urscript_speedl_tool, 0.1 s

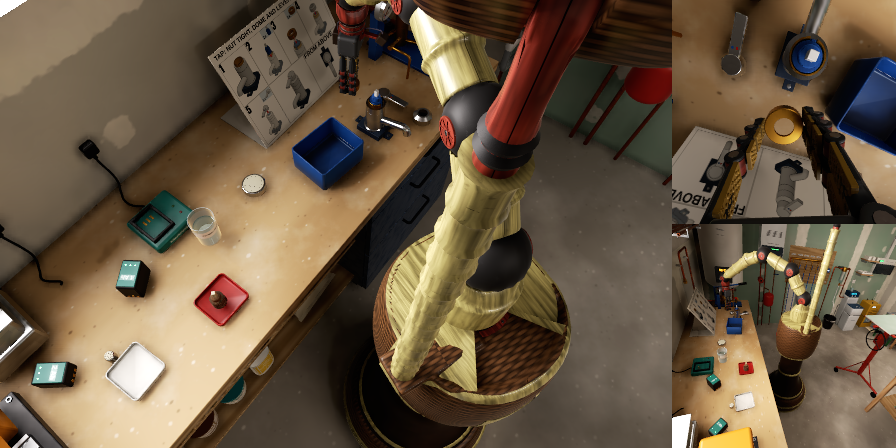R 19 1005 992, -1 100 -1, -29 -1 -96, 48. Base. Camera 2048, -2 88 47, 100 2 0

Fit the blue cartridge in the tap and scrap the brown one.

speedl(in_tool([0.178, 0.067, -0.178, -0.01, -0.03, 0.18]), a=5)
rq_move(181)
set_base([0.000, 0.000, 0.00])
